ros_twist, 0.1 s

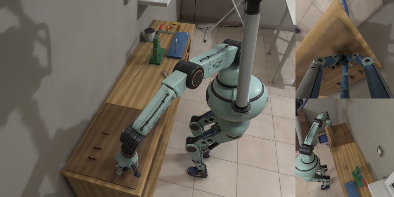R 365 615 62, 24 0 -97, 92 31 23, 17, tips 0 -16 146, 12 7 146, -16 10 147. Base. Camera 90 1091 1018, 21 -68 -70, -96 -28 -2

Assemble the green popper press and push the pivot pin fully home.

twist: {linear: {x: 0.000, y: 0.000, z: 0.000}, angular: {x: 0.00, y: 0.00, z: 0.00}}
gripper: {position: 0.002}
thumb: {thumb_x: 0.000, thumb_y: 0.000, thumb_z: 0.000}
index: {index_x: 0.000, index_y: 0.000, index_z: 0.000}
middle: {middle_x: 0.000, middle_y: 0.000, middle_z: 0.000}
cmd_vel: {linear: {x: 0.000, y: 0.000}, angular: {z: 0.00}}
